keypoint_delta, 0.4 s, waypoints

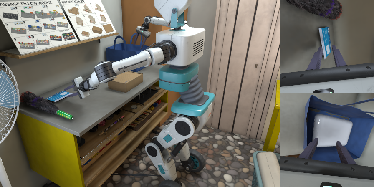R -30 414 1978, -36 91 21, -79 -42 45, 68. L -488 565 1272, -78 42 46, -36 -91 21, 36. Base. Camera 624, -1 42 91, 100 2 0

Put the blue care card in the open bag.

R557454465432478524469466488 L500500500500500500500500500 B500500500
